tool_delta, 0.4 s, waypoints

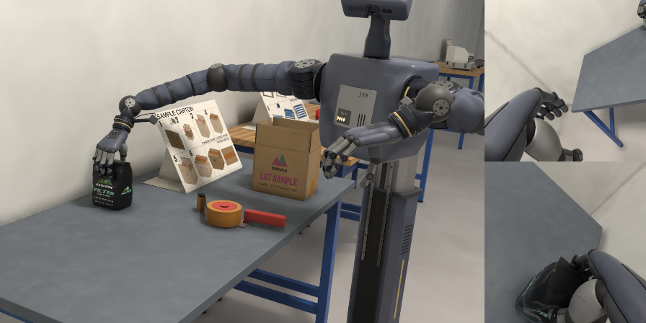R -368 552 1753, 0 100 0, -39 0 -92, 52, tips 17 11 125, 21 78 126, 4 78 126, -13 81 122, -28 81 109. L 235 331 1125, -26 97 0, 97 26 2, 63, tips 15 -8 124, 21 -86 125, 4 -86 125, -12 -87 122, -28 -88 109. Base. Camera 1446, 2 27 96, 100 -7 0

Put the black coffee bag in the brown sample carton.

R505500453500500500483t499521497i500490499m501493498r500499500l501499500 L500501500500500500499t500500500i500500500r500500500l500500500 B500500500
